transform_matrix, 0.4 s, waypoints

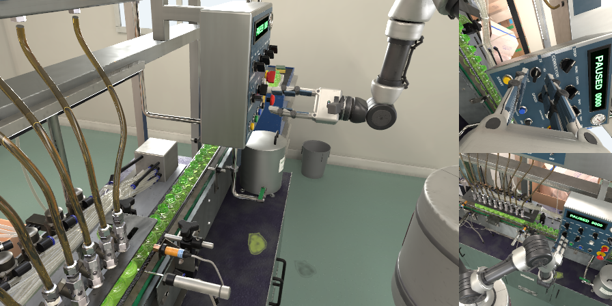R 550 133 1270, 71 70 0, 35 -35 87, 37. Camera -142 703 1572, 76 -46 -46, -51 -86 3
matrix: -0.610 0.351 0.710 0.550 0.616 -0.354 0.704 0.133 0.498 0.867 0.000 1.270; gripper: 0.037

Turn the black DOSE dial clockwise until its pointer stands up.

matrix: -0.610 0.352 0.711 0.579 0.617 -0.352 0.704 0.161 0.498 0.867 -0.002 1.271; gripper: 0.024
